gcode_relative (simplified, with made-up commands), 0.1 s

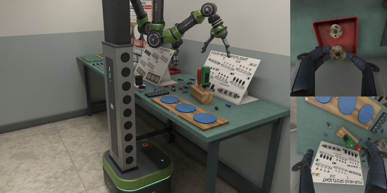R 279 -478 1128, 4 13 -99, -46 88 10, 126, tips 0 -75 146, 12 74 147, -12 74 147. L 563 322 877, 0 0 -100, 20 98 0, 35, tips 0 26 145, 12 -27 146, -12 -26 146. Base. Camera -744 -1515 1380, 45 83 -34, 87 -48 -2

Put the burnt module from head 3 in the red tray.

T2 G91 G1 X-0.3 Y0.7 Z-10.1 A0.0 B0.1 C0.5 S20.4
